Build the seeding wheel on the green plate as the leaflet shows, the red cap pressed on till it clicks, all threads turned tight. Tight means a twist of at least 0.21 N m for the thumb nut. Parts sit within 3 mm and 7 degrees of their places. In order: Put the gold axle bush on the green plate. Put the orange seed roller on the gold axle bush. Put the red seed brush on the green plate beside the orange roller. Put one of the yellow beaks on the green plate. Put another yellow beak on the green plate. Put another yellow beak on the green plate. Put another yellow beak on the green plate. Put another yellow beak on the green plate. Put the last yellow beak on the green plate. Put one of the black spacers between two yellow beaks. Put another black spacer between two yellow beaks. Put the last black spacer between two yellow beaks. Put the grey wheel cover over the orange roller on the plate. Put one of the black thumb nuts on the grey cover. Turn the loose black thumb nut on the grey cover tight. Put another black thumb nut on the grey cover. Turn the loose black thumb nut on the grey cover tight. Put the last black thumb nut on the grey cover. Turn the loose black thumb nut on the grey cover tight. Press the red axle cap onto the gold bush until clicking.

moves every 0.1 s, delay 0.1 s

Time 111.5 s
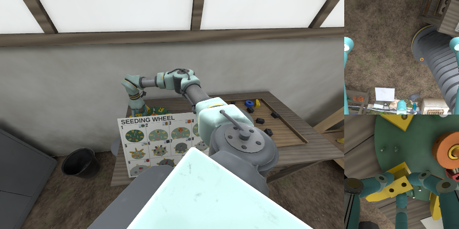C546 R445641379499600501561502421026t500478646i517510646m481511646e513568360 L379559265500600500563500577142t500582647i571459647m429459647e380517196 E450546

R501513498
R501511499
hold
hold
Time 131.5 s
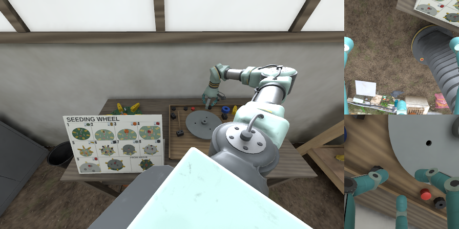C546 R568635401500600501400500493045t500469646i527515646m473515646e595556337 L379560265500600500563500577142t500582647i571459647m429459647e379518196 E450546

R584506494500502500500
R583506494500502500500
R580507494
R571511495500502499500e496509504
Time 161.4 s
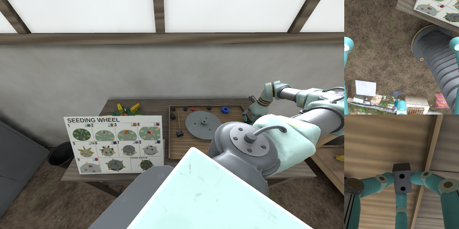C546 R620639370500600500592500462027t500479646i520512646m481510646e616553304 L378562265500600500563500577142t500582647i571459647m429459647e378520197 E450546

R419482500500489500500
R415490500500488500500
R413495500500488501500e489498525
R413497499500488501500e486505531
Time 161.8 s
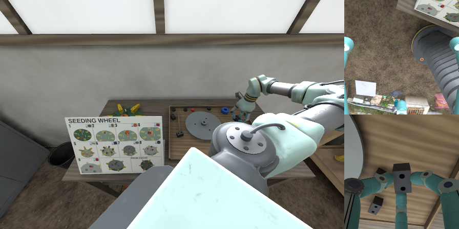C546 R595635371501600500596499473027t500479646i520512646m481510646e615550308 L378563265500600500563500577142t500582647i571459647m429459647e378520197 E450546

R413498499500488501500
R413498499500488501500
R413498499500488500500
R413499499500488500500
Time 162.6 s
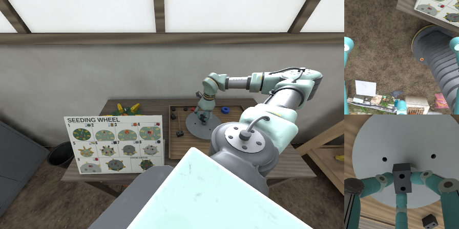C546 R540633370500600500600500499027t500479646i520511646m481511646e596554337 L379561265500600500563500577142t500582647i571459647m429459647e379519197 E450546

R413498499500488501500
R413498499501488501500
R413498499501488500500
R413498499501488500500
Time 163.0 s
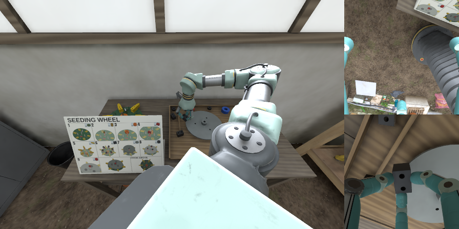C546 R513633370500600500599500513027t500479646i520511646m481511646e576558351 L379561265500600500563500577142t500582647i571459647m429459647e379519196 E450546

R413498499500488500500e418506534
R413498500500489501500
R414498500500489501500
R414498499501488501500
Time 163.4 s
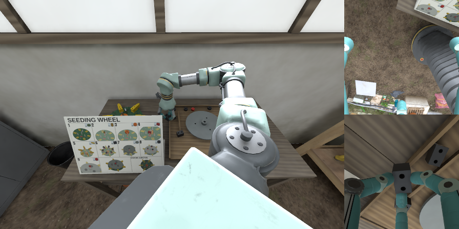C546 R485633370500600500597500525027t500479646i520511646m481511646e551560361 L379561265500600500563500577142t500582647i571459647m429459647e379519196 E450546

R414498499501488500500
R413499499501488500500
R415500499501488500500
R422503499501489501500
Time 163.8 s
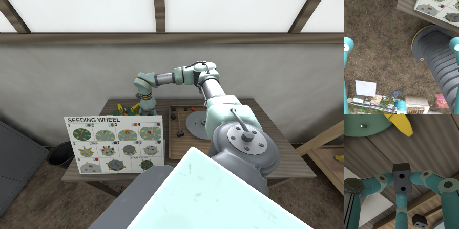C546 R458634371500600500593500538027t500479646i520511646m481511646e524561362 L379561265500600500563500577142t500582647i571459647m429459647e379519196 E450546

R434506499500491501500
R456514499500494501500
R477519499
R492517499
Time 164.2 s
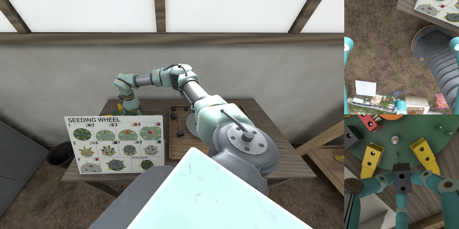C546 R438637370500600500589500546027t500479646i520511646m481511646e507564359 L379561265500600500563500577142t500582647i571459647m429459647e380519196 E450546

hold
hold
R501500499501500500500
hold
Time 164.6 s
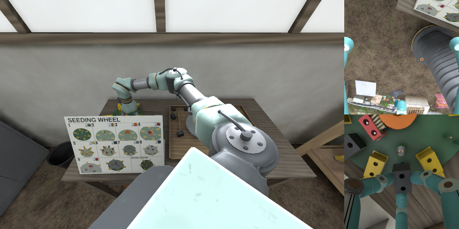C546 R437640370499600500588501547027t500479646i520511646m481511646e505565358 L379561265500600500563500577142t500582647i571459647m429459647e379519196 E450546

hold
R501499498500502500500
R501501498500503500500
R502504498
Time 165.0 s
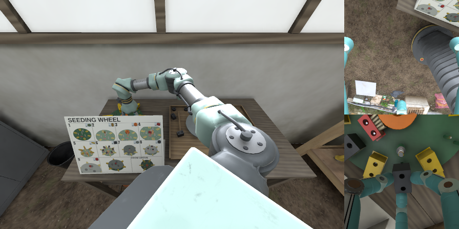C546 R437641370500600501589500546027t500479646i520511646m481511646e505566358 L379561265500600500563500577142t500582647i571459647m429459647e379519196 E450546

R501508498
R501512499
R501514499
R501514499
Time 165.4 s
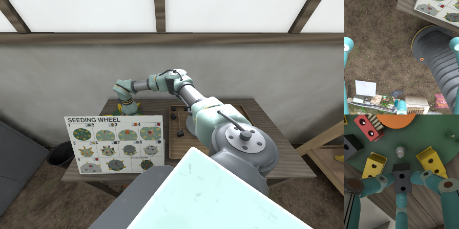C546 R437644370500600501590500544027t500479646i520511646m481511646e505568358 L379561265500600500563500577142t500582647i571459647m429459647e379519196 E450546

R501511499
hold
hold
R501500499
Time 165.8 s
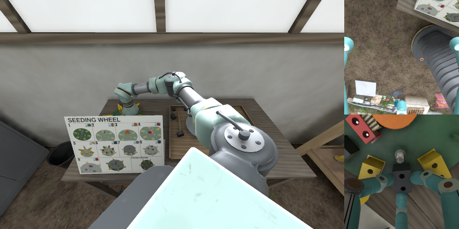C546 R437647370500600501590500544027t500479646i520511646m481511646e505570357 L379561265500600500563500577142t500582647i571459647m429459647e379519196 E450546

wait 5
R502500499
hold
hold
Rt500502499i496498498m503499499
R501499499t500501500i499500500m500500501
Rt500499500i501501500m499501500
Rt500497500i502501500m497502500
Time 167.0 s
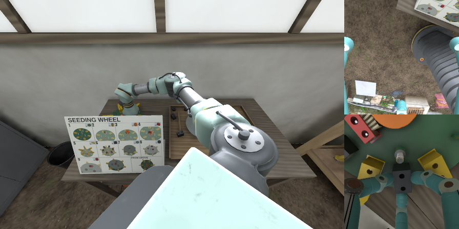C546 R437648370500600501590500544029t500478646i520512647m481511646e505570358 L379561265500600500563500577142t500582647i571459647m429459647e379519196 E450546

Ri503501500
Ri502501500m498501500
Rt500498500
Rm499500500
hold
Rt500499500m499501500
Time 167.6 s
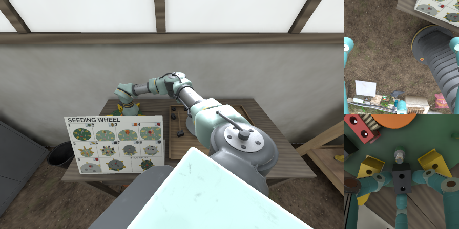C546 R437648370500600501590500544035t500474646i523513647m478512646e505570357 L379561265500600500563500577142t500582647i571459647m429459647e379519196 E450546

R501491499
R501481499
R501469499
R501459498
R501457499
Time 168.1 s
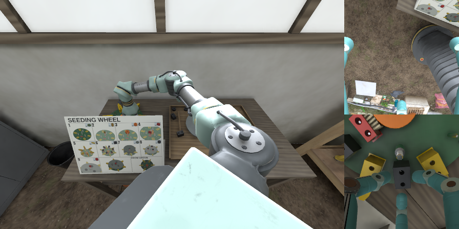C546 R437642370500600501590500544036t500474646i523513647m478513646e506565358 L379561265500600500563500577142t500582647i571459647m429459647e379519196 E450546

R501460499
R501471499
R501482499
hold
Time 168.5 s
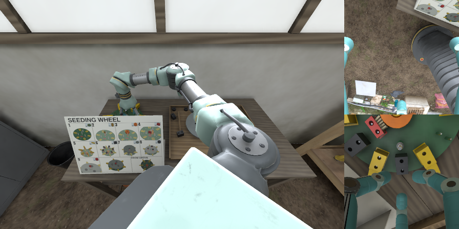C546 R437631370499600501590500544036t500474646i523513647m478513646e507559359 L379561265500600500563500577142t500582647i571459647m429459647e379519196 E450546

hold
hold
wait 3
R500498498
hold
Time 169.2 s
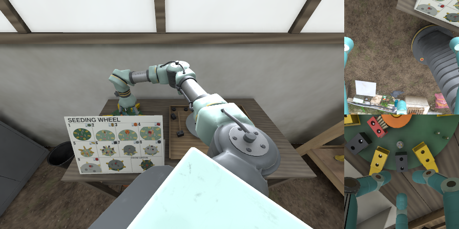C546 R437629370500600501590500544036t500474646i523513647m478513646e507559359 L379561265500600500563500577142t500582647i571459647m429459647e379519196 E450546

hold
R501498499 B502502500
B509507500
B519515501
B529524501
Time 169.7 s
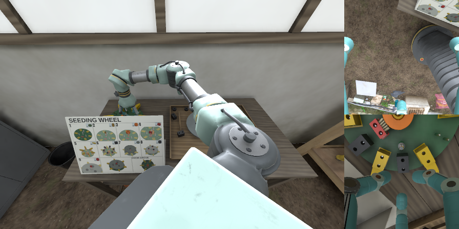C546 R436629370499600501590501544036t500474646i523513647m478513646e503559359 L378560265499600500563501577142t500582647i571459647m429459647e376519196 E450546

B537531501
B543535502
B546538502
B546539502
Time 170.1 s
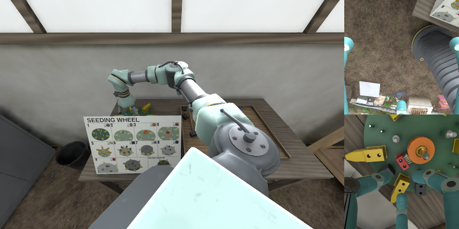C546 R437630370500600501590500545036t500474646i523513647m478513646e506559359 L379562265500600500563500577142t500582647i571459647m429459647e380520196 E450546

B545537501
B542534501
B536529501
B528523501
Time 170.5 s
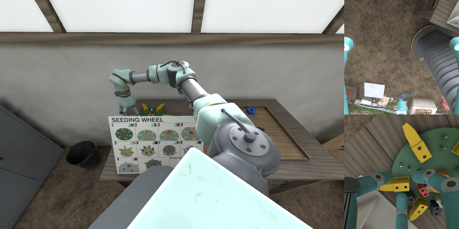C546 R438629370500600501590500544036t500474646i523513647m478513646e508559359 L380562265500600500563500577142t500582647i571459647m429459647e380519196 E450546

R503498499500500500500 B519515501
B509508501
hold
hold
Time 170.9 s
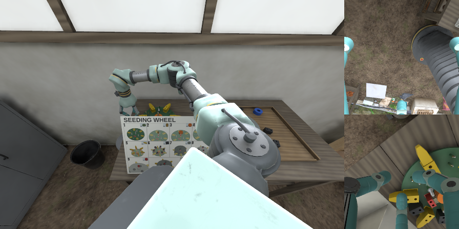C546 R439629370500600501590499544036t500474646i523513647m478513646e509558359 L381562264500600500563500577142t500582647i571459647m429459647e381519196 E450546

hold
hold
hold
hold
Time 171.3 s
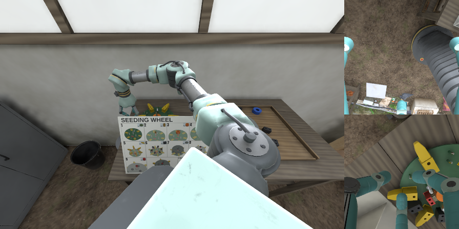C546 R437629370500600501590500544036t500474646i523513647m478513646e506559359 L379561265500600500563500577142t500582647i571459647m429459647e378519196 E450546

hold
hold
hold
hold
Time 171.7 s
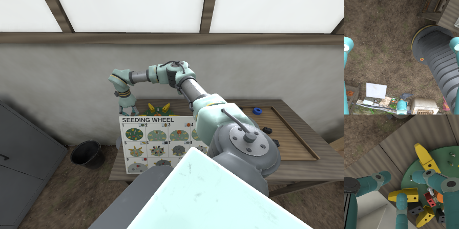C546 R437629370500600501590500544036t500474646i523513647m478513646e507559359 L379561265500600500563500577142t500582647i571459647m429459647e379519196 E450546

hold
hold
hold
R519499497500503500500t500495500i504502500m496502500
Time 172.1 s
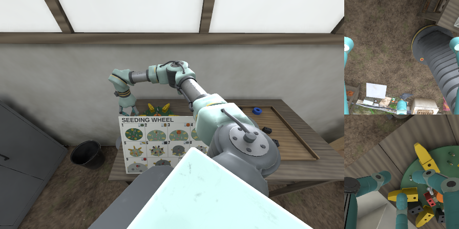C546 R437629370500600501590500544036t500474646i523513647m478513646e507559359 L379561265500600500563500577142t500582647i571459647m429459647e379519196 E450546

R539500494500507500500
R562501492500511500500
R577502490500513500500
R585503490500514500500
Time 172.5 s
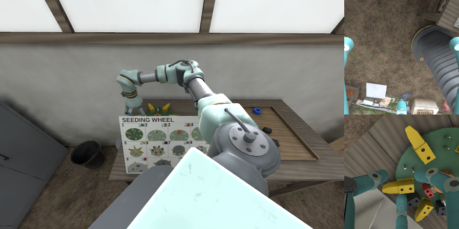C546 R449630369500600501593500538045t500469646i526515647m474515646e516559361 L379561265500600500563500577142t500582647i571459647m429459647e380519196 E450546

R588503489500515500500
R588503488499515500500
R588503488499515500500
R588503488499515500500
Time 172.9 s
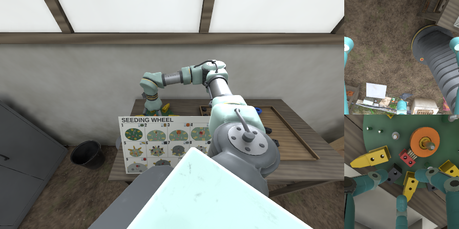C546 R480631366500600501598500520045t500469646i527515647m474515646e550559361 L379561265500600500563500577142t500582647i571459647m429459647e379519196 E450546

R589503488500515500500
R589502488500515499500
R589502488500515499500
R588502487500516499500
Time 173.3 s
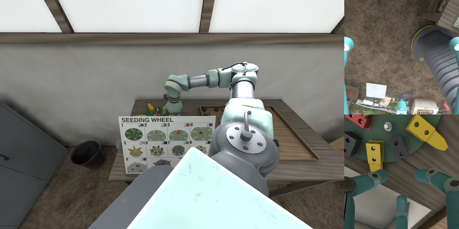C546 R508633363500600501600500504045t500469646i527515647m474515646e576558351 L379561265500600500563500577142t500582647i571459647m429459647e379519196 E450546

R588503488500516500500
R588503487500516500500e566487444
R588503487500515500500e560488439
R588502486500515500500e554487436
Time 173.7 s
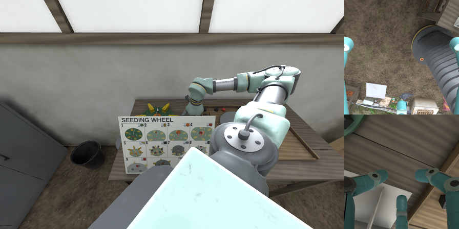C546 R536634360500600501599500486045t500469646i527515647m474515646e598553334 L379561265500600500563500577142t500582647i571459647m429459647e379520196 E450546

R588503484500515500500e546488435
R587502483500515500500e541488433
R587503481499515500500e533489436
R587503480500515500500e528489436
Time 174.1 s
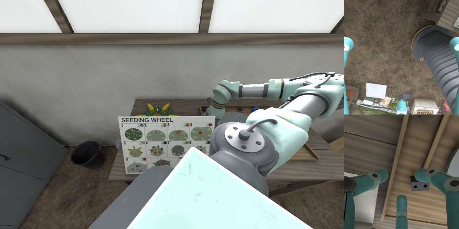C546 R564636356499600501595501470045t500469646i527515647m474515646e613550312 L379561265500600500563500577142t500582647i571459647m429459647e378520197 E450546

R587503479500515499500e522491440
R587503477500516499500e518493442
R586503476500516499500e514495445
R586502475500516500500e510497451
